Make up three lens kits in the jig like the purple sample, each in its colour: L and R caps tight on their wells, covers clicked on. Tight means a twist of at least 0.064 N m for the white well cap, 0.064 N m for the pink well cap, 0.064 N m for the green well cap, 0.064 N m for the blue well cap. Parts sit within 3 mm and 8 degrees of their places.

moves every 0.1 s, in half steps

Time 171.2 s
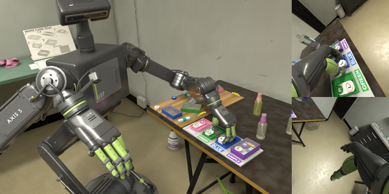C526 R470593358499600501585501448096t515488623i521606624m504606625r487607622l472604602e388586351 L566646441501600500446500584021t516472624i524436625m506436625r490460562l479460556e535618533

L501500501499588501500t501480494i498511497m499508497r500500497l500500498
L500498500497588500500t500478492i498512496m499509496l500500498
L500498500499582499500t499477492i498513496m500508497r500499497l500499498
L499498499499558499500t497477492l500499498
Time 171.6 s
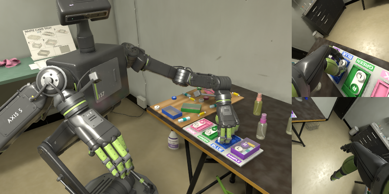C526 R470593358499600501585501448096t515488623i521606624m504606625r487607622l472604602e388586351 L566646441501600500499500600020t519472624i524436626m505438624r490460559l479460553e538613531

Lt495478493r500499498
L499498499500506500500r500499498l500499499
L499498501500502500500
Lt493477492r500499499l500499499
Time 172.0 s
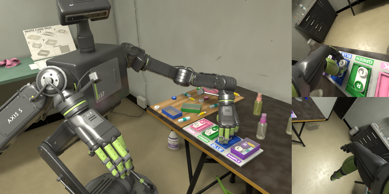C526 R470593358499600501585501448096t515488623i521606624m504606625r487607622l472604602e388586351 L566646441501600500517500599020t520472624i524436626m506438624r490458556l478459551e539612530

hold
L499498499t492477492m500506497r499499499
hold
Lt491477492
Lt494479493i499512496m500506498
Lt495489497i499506498m500503499
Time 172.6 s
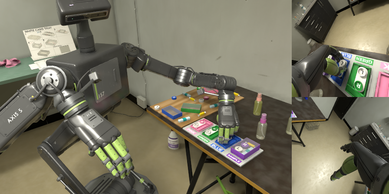C526 R470593358499600501585501448096t515488623i521606624m504606625r487607622l472604602e388586351 L566646441501600500517500599020t520472624i524436625m506438624r489457556l478458551e539612530

Lt500501500i500499500m500499500
Lt500502500i499497500m500498500
Lt500504500i500496500m500496500
Lt498506500i500492500m500492501r500502502l501501502
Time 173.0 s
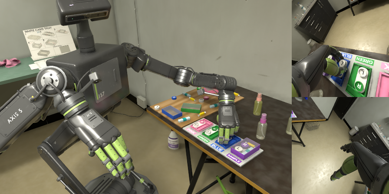C526 R470593358499600501585501448096t515488623i521606624m504606625r487607622l472604602e388586351 L566646441501600500517500599025t520475625i523433626m506435624r489457556l478458551e539613529

Lt496505500i500494500m500492501r500501503l500501503
Lt496502500m500495501r500500505l501502506
Lr500501506l500501504
L500494503t498499500r500501503l500500503
